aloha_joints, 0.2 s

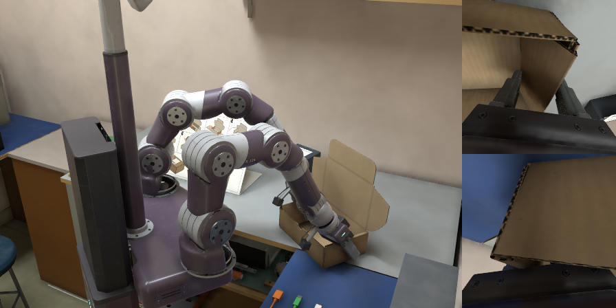R joints -10 4 80 65 -96 17 96, 514 -172 27, 55 -19 -82, -2 97 -24, 29. L joints -26 29 38 80 -49 28 66, 507 60 45, 35 23 -91, -1 97 24, 58. Torso joints 666. Camera -271 -989 874, 40 81 -44, 90 -44 -1
[-0.450, 0.503, 0.670, 1.399, -0.847, 0.490, 1.161, 0.62, -0.178, 0.077, 1.404, 1.138, -1.670, 0.291, 1.678, 0.31, 0.666]

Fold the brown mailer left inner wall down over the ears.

[-0.456, 0.434, 0.808, 1.362, -1.075, 0.464, 1.379, 0.56, -0.181, 0.056, 1.491, 1.067, -1.725, 0.299, 1.733, 0.30, 0.665]
